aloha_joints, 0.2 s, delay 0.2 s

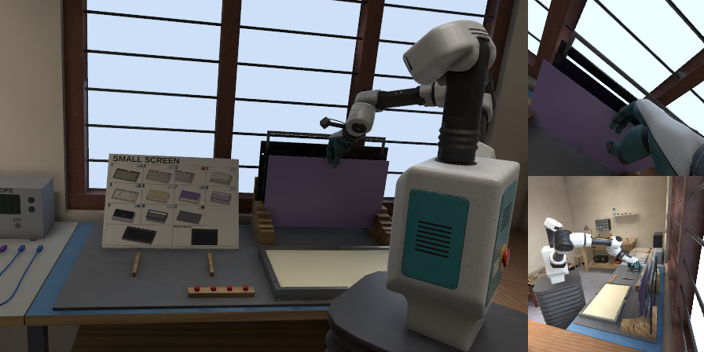R joints -9 125 93 -104 48 -109, 498 -518 1118, 16 -16 -97, 70 -67 23, 16, tips 15 32 124, 24 64 125, 6 64 125, -10 40 66, -21 39 60. Torso joints 317. Base. Camera -171 829 1433, 56 -79 -25, -80 -59 8
[-0.155, 2.188, 1.621, -1.809, 0.839, -1.908, 0.17, 0.015, 0.032, 0.124, 0.024, 0.064, 0.125, 0.006, 0.064, 0.125, -0.010, 0.040, 0.066, -0.021, 0.039, 0.060, 0.317, 0.000, 0.000, 0.000]

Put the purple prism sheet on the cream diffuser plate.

[-0.215, 2.225, 1.635, -2.201, 0.772, -1.569, 0.17, 0.015, 0.031, 0.124, 0.023, 0.061, 0.125, 0.006, 0.062, 0.125, -0.010, 0.040, 0.066, -0.021, 0.039, 0.060, 0.317, 0.000, 0.000, 0.000]
